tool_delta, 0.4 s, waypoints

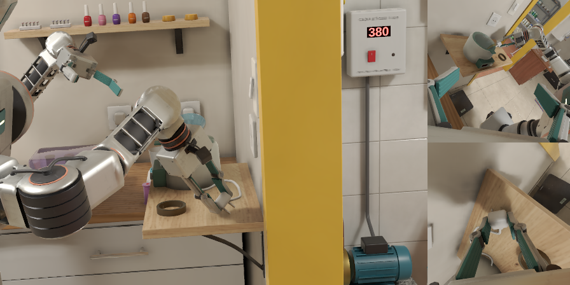R -19 488 1365, 42 84 34, -59 53 -61, 35. L -339 305 1827, 52 35 -77, -66 -40 -63, 144. Camera 527, -2 26 97, 100 6 0

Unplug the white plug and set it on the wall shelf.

R501501501499500500519 L500500500
